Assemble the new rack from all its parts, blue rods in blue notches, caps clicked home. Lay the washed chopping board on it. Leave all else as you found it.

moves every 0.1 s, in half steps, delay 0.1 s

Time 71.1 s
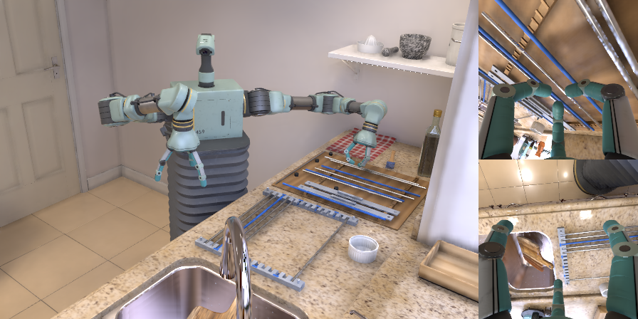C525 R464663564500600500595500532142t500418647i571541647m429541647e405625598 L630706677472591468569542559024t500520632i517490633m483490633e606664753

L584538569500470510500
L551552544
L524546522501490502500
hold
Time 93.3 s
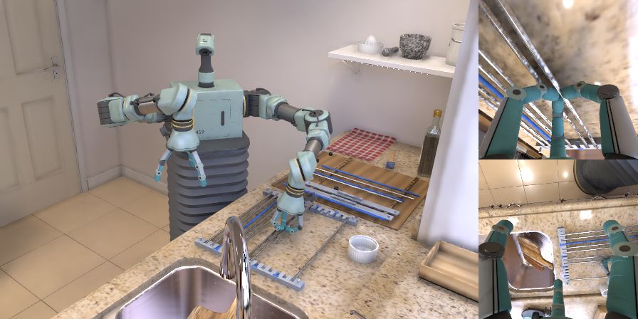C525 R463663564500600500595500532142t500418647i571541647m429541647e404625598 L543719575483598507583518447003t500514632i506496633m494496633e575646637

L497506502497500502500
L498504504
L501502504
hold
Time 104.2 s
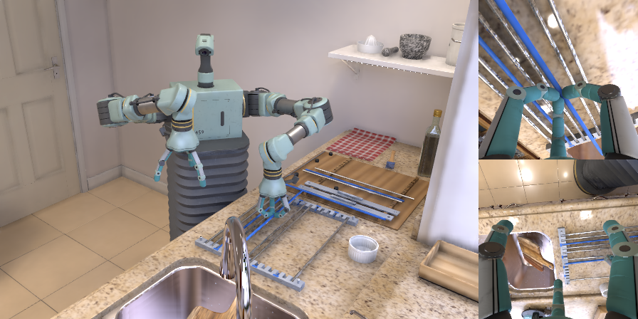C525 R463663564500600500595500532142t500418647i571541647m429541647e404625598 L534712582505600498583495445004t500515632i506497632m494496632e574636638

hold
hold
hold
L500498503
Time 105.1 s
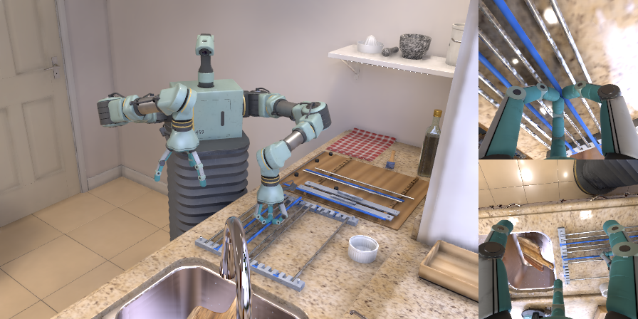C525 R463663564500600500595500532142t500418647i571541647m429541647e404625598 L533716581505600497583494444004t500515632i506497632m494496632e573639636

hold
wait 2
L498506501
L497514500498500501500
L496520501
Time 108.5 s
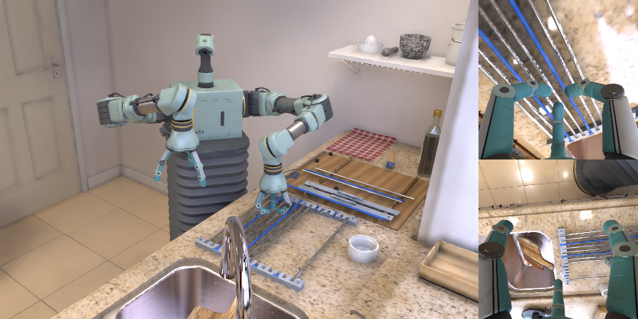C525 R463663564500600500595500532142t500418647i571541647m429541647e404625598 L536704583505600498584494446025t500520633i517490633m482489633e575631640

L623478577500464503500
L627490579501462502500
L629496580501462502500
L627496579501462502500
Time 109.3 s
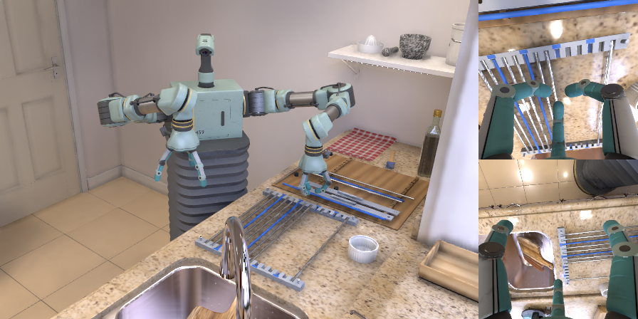C525 R463663564500600500595500532142t500418647i571541647m429541647e404625598 L572698605504600499598496480024t500520633i517490633m483490633e601630669

L628498581500462503500
L627498579500462503500e541516599
L627498579501462502500
L627496579500462500500
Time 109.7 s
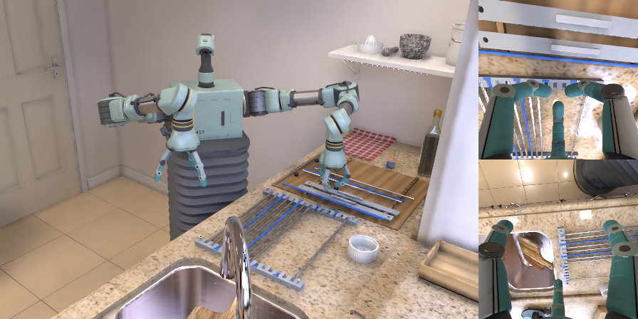C525 R463663564500600500595500532142t500418647i571541647m429541647e404625598 L591699617503600499600497500024t500520633i517490633m483490633e609633685

L625496580500462500500
L625498580500462500500
L616498575500464500500
L600498564500470500500
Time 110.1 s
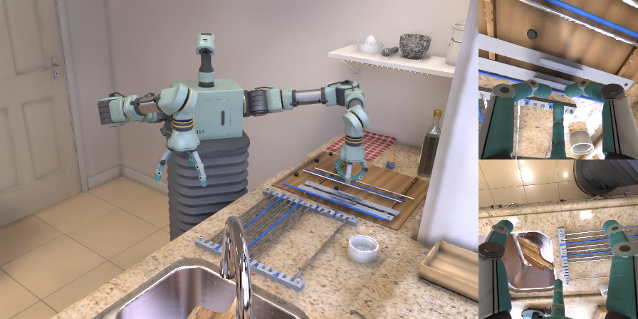C525 R464663564500600500595500532142t500418647i571541647m429541647e404625598 L610698629502600500598498520024t500520633i517490633m483490633e613636700

L572498548500478500500
L543496530
hold
hold
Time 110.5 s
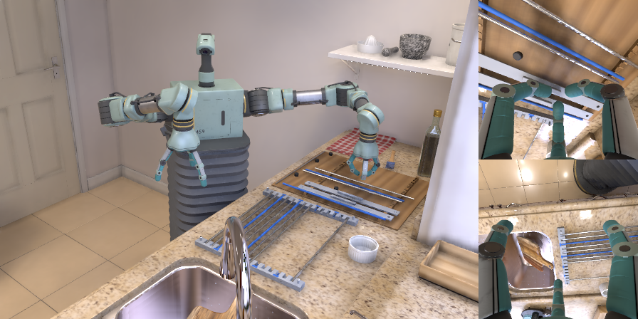C525 R464663564500600500595500532142t500418647i571541647m429541647e404625598 L623699637501600500594499533024t500520633i517490633m483490633e615639708

hold
hold
hold
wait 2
L496496501
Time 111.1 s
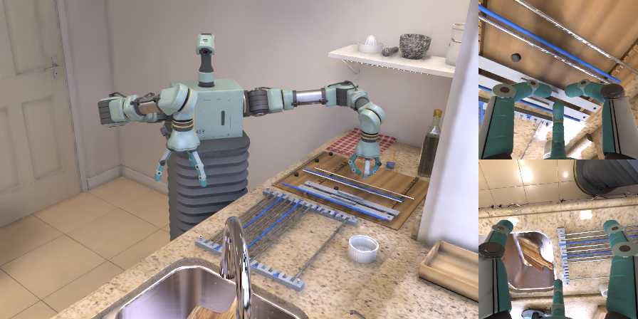C525 R464663564500600500595500532142t500418647i571541647m429541647e404625598 L624699638501600500594499534024t500520633i517490633m483490633e615639709

L494494499
hold
hold
hold
hold
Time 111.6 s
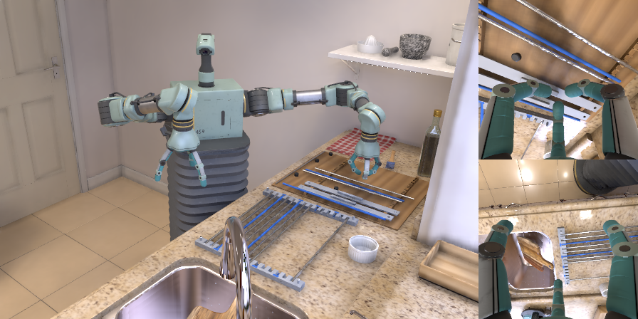C525 R464663564500600500595500532142t500418647i571541647m429541647e404625598 L624698638501600500594499534024t500520633i517490633m483490633e615639708

B502496503
B506485510
B512473519
B514468522
B511475517
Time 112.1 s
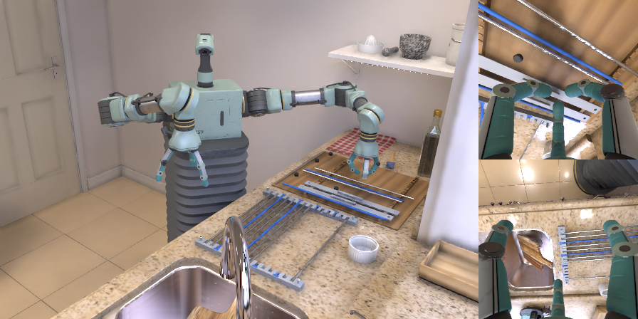C525 R464663562500600499594501535142t500418647i571541647m429541647e403625593 L623699639501600500593499536024t500520633i517490633m483490633e610639708

B506486509
B508488509
B515480517
B525468529
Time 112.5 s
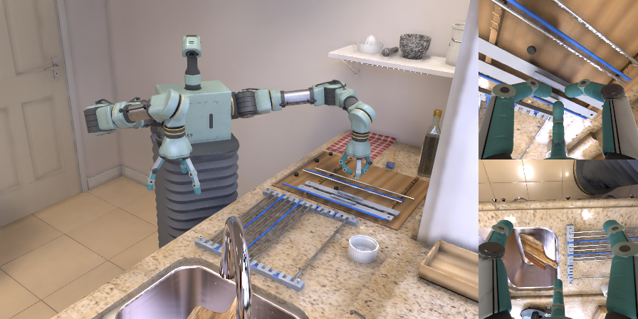C525 R460664554501600500593499537142t500418647i571541647m429541647e400625585 L616698637502600500592498539024t500520633i517490633m483490633e603639708

B532458536
R479510479 L481490482 B538451540
B539449540
B536453539
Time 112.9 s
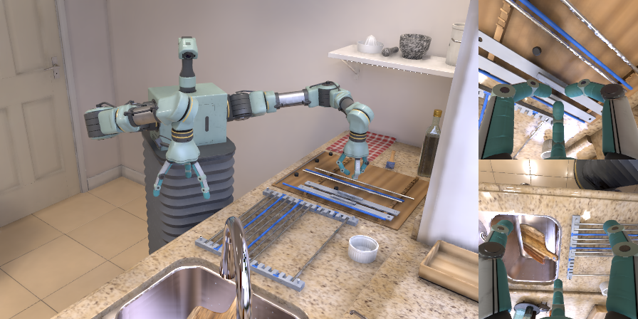C525 R465663539500600500589500546142t500418647i571541647m429541647e401626563 L612698637501600500588499548024t500520633i517490633m483490633e592638704

B530461533
L509502518498498501500 B522471525
R508490517498500501500 B513484514
hold
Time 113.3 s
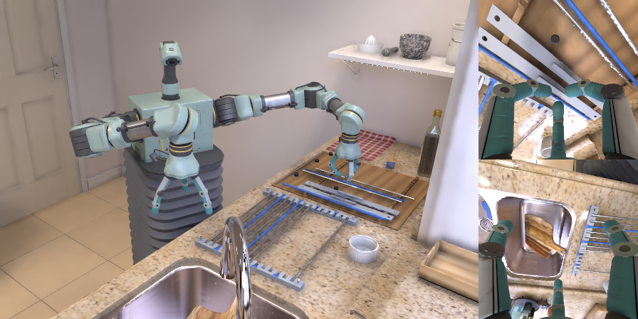C525 R468664522500600500584500554142t500418647i571541647m429541647e403625541 L605698633502600501583498556024t500520633i517490633m483490633e579639700

hold
hold
hold
hold
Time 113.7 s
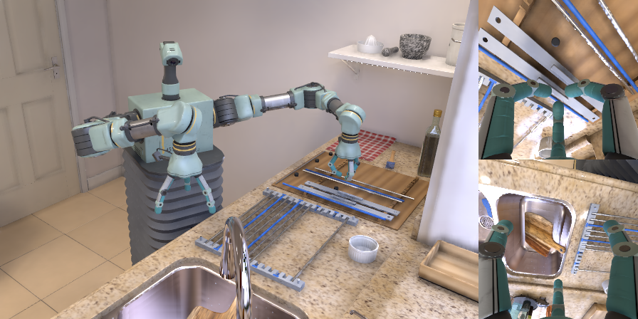C525 R469663522500600500584500555142t500418647i571541647m429541647e403625539 L606698634501600500582499557024t500520633i517490633m483490633e578639700

hold
hold
hold
hold
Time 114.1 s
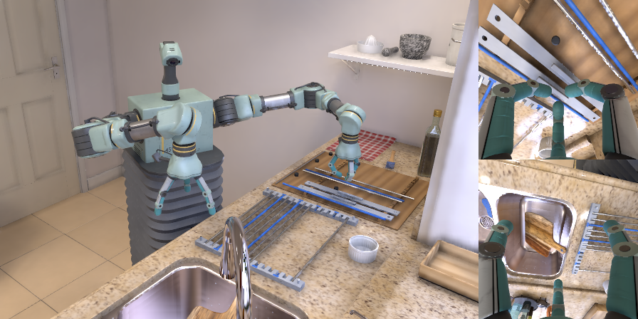C525 R469664521500600500584500555142t500418647i571541647m429541647e403625539 L605698633501600501582498557024t500520633i517490633m483490633e579639699

R498496527500506500500 L513500520500494500500
R496498551500512500500 L531506537500488500500
R496500586500520500500 L555514561500478500500
R497500614500526500500 L573520582498472501500
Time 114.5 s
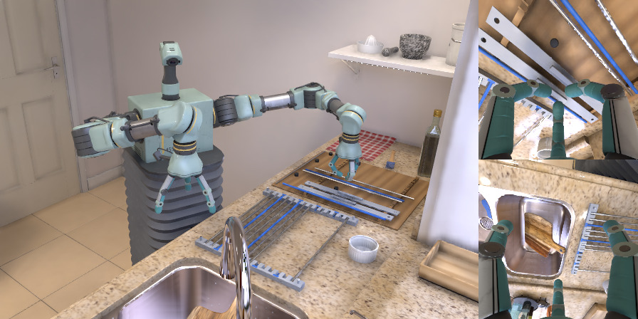C525 R469663524500600500585500553142t500418647i571541647m429541647e403625539 L607699635501600501581499559024t500520633i517490633m483490633e578639700

R497500634500530500500 L586524595498468501500
R497504641500530500500 L591526602498466501500
R497528631500528500500 L588540598500466500500
R497552611502526499500 L580554587500470500500
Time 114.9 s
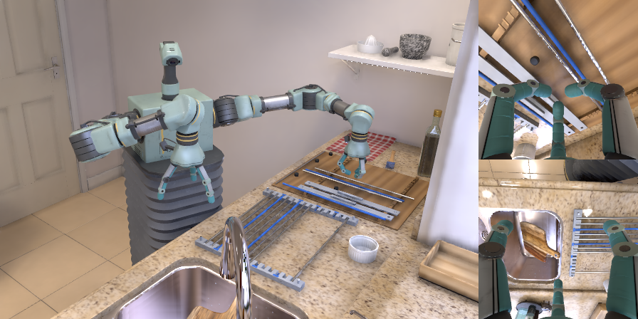C525 R469664542500600499591500541142t500418647i571541647m429541647e403628538 L619702648500600500571500570024t500520633i517490633m483490633e577643706

R495570575503518500500 L556564563500478500500
R496572541 L531566537
R496554518 L512548519
hold
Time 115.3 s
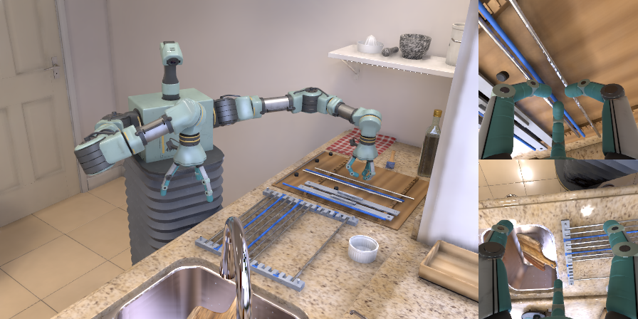C525 R469672556500600499595500531142t500418647i571541647m429541647e405637536 L629711659499600500561501579024t500520633i517490633m483490633e577646707

hold
L497500502
hold
hold
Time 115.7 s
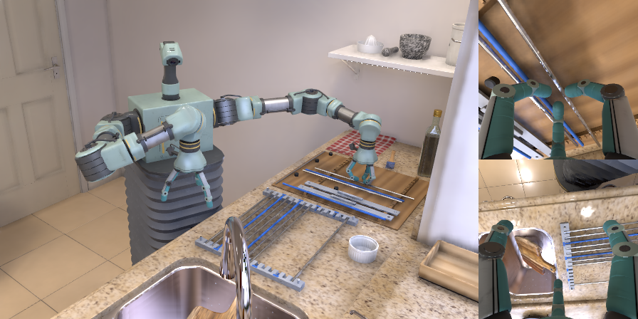C525 R469676556500600500595500530142t500418647i571541647m429541647e405641536 L630715660500600500561500580024t500520633i517490633m483490633e577648707

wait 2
L496504501500498500500
L496510501
L496518501
L498518501
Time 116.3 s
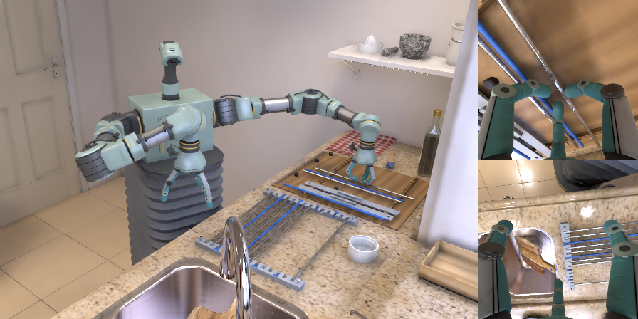C525 R469676556500600500595500530142t500418647i571541647m429541647e406641536 L630716660500600500560500580024t500520633i517490633m483490633e577648707

L498514501
hold
hold
hold
